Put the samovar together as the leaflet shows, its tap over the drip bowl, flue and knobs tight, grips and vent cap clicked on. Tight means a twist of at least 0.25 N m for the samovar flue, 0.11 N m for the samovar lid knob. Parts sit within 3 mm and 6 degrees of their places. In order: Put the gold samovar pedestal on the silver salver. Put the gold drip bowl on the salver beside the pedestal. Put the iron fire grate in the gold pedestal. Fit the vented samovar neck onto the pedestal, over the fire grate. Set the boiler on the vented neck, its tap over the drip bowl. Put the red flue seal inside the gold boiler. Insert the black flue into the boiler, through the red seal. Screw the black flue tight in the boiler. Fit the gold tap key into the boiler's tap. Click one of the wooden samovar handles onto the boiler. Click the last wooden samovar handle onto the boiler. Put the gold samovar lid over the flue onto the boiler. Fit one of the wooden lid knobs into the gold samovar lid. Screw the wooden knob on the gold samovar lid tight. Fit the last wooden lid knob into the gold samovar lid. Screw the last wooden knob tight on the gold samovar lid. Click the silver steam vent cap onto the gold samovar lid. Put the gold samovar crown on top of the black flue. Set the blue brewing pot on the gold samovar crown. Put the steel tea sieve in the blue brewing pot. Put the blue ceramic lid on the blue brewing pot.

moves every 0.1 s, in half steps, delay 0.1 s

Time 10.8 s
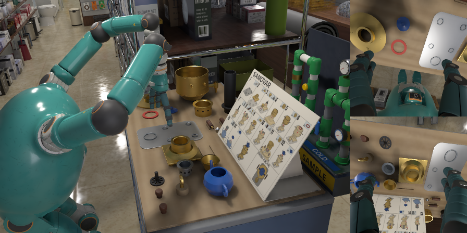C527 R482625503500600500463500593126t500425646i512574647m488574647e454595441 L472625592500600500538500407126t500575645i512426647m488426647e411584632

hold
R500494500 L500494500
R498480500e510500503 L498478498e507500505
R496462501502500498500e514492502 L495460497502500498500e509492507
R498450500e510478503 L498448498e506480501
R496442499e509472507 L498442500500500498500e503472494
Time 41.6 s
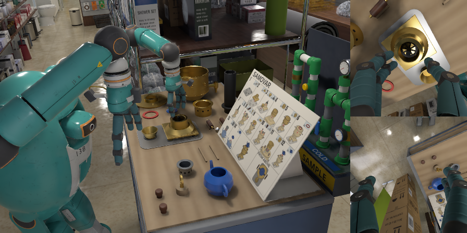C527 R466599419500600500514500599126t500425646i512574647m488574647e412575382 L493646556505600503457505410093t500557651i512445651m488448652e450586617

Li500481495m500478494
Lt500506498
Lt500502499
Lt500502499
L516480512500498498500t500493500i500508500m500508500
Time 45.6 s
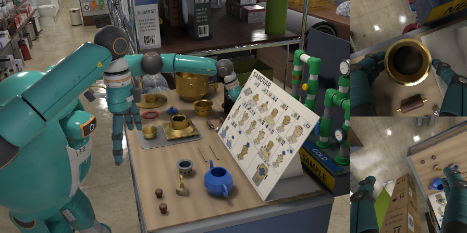C527 R466599419500600500514500599126t500425646i512574647m488574647e412575382 L567666567540591492482500402086t500554646i512452646m488450647e470609585

Lt500496500i500501500m500505500
Lt500496500i500499500m500505500
Lt500496500m500505500
Lt500498500i500503500m500502500
Lt500491500i500509500m500507500
Lt500485499i500514499m500512499
Lt500483499i500514499m500514499
Lt500481499i500515499m500515499
Lm500515499
L500496500
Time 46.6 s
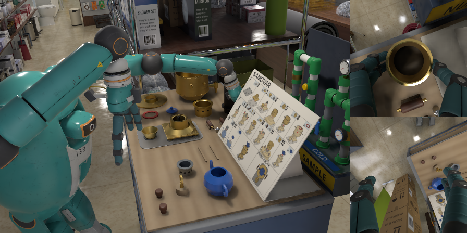C527 R466599419500600500514500599126t500425646i512574647m488574647e412575382 L567666567540591492482500402077t500549646i512456646m488456647e470609585

L500480500
L500466500
L500474500
L500492500
hold
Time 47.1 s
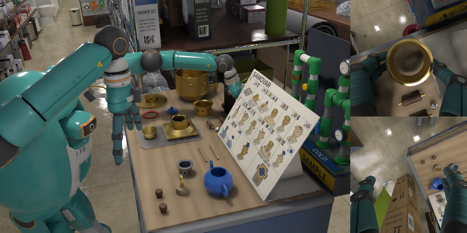C527 R466599419500600500514500599126t500425646i512574647m488574647e412575382 L567661567540591492482500402077t500549646i512456646m488456647e470606585

hold
L500498500
L501486504502500500500
L503460510506500497500
L507422521513498494500e498468502
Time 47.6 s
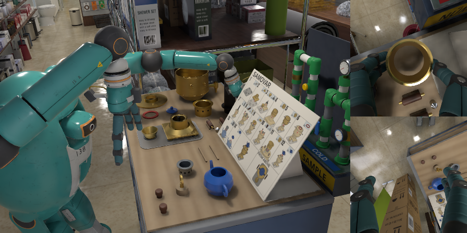C527 R466599419500600500514500599126t500425646i512574647m488574647e412575382 L567657568541591494482502402077t500549646i512456646m488456647e470604585

L508388531519496493500e496458499
L504362540523494491500e496448499
L497348551525488488500e492446501
L490344556522484487500e490444501
L483366551519484489500e492452499
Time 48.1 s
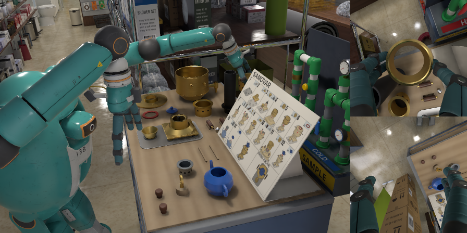C527 R466599419500600500514500599126t500425646i512574647m488574647e412575382 L567620580549586516491523403076t500549646i512456646m488456647e468590586

L484394543515484492500e492464499
L488432528509488495500e494478499
L494470513
hold
hold
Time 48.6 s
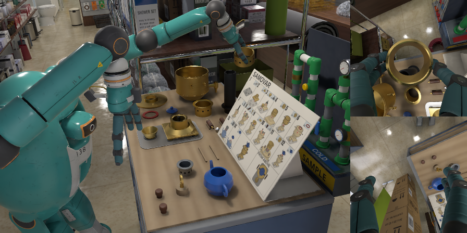C527 R466599419500600500514500599126t500425646i512574647m488574647e412575382 L565604587551582526500530404076t500549646i512456646m488456647e467585586

hold
hold
L500500498
L499504494
L497510490
L496518484498502500500
